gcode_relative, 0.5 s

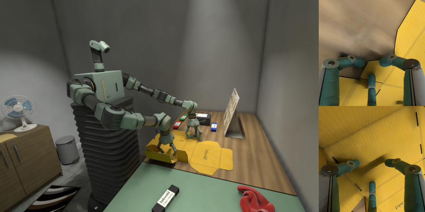R 516 -29 22, -1 27 -96, 84 53 14, 69, tips 0 -41 145, 37 21 145, -38 24 145. L 635 206 4, 16 -19 -97, 84 -50 23, 37, tips 0 27 133, 23 -13 132, -23 -13 132. Base. Camera 835 -793 561, -41 87 -28, 91 41 -7

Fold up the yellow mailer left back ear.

T1 G91 G1 X-0.5 Y0.5 Z0.0 A0.0 B0.0 C0.0 S90.2
T1 M100 (thumb) 0.0 -2.4 0.7
T1 M100 (middle) 0.0 -2.3 0.7
T2 G91 G1 X0.4 Y-11.2 Z2.1 A0.0 B0.0 C0.0 S38.7
T2 M100 (middle) -0.5 -1.1 0.5
